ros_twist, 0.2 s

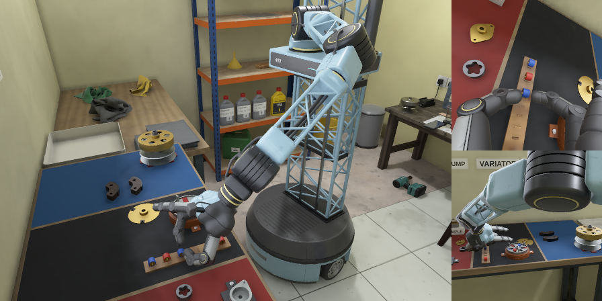R 918 444 28, 60 -26 -75, -5 -95 30, 15, tips 0 -21 158, 30 124 157, 0 18 160, -30 124 157. Camera 1139 996 616, -48 -74 -47, -83 55 -2

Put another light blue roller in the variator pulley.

twist: {linear: {x: 0.000, y: 0.001, z: -0.010}, angular: {x: 0.00, y: 0.00, z: 0.00}}
gripper: {position: 0.008}
thumb: {thumb_x: 0.000, thumb_y: 0.005, thumb_z: 0.000}
index: {index_x: 0.000, index_y: 0.000, index_z: 0.000}
middle: {middle_x: 0.000, middle_y: -0.016, middle_z: 0.000}
ring: {ring_x: 0.000, ring_y: 0.000, ring_z: 0.000}
